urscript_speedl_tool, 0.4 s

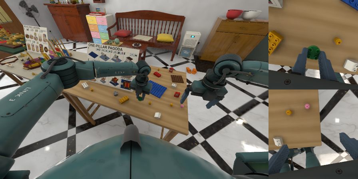R 299 363 256, 0 100 0, 97 0 -23, 110. L 39 438 354, 0 100 0, 91 0 -42, 25. Base. Head -1 46. Camera 508, 0 72 69, 100 0 0

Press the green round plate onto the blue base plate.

speedl(in_tool([0.000, 0.000, 0.000, 0.00, 0.00, 0.00]), a=5) # right
rq_move(0) # right
speedl(in_tool([0.017, 0.077, 0.008, -0.01, 0.01, 0.04]), a=5) # left
rq_move(255) # left
set_base([0.000, 0.000, 0.000])
set_head([0.00, 0.00])
